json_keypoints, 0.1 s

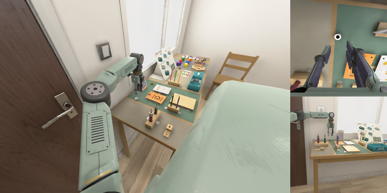R 670 -494 95, 0 1 -100, 29 -96 -1, 39. Base. Camera 213 -64 552, 52 -58 -63, -75 -67 0
{"arm": {"points": [670.1, -495.4, 214.9, 662.0, -466.5, 95.1, 678.9, -522.5, 94.7]}, "base": [0.0, 0.0, 0.000]}

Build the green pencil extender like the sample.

{"arm": {"points": [683.2, -486.6, 177.1, 671.9, -460.1, 57.0, 695.8, -513.5, 57.2]}, "base": [-0.2, 0.0, 0.000]}
